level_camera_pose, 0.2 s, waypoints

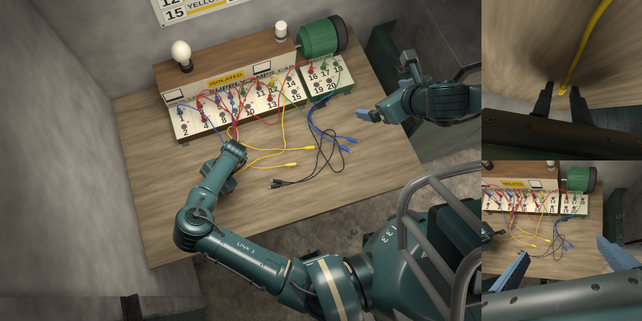R 258 791 416, -24 84 49, 84 -7 54, 110. L -197 1176 295, -48 76 -43, 66 0 -75, 28. Base. Camera 2051, -7 94 33, 100 8 0
R565698354476584549584493554110 L451794324452576457566500425028 B500500500

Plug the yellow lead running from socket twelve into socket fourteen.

R564698354476584549584493554110 L451795324453577457566499425000
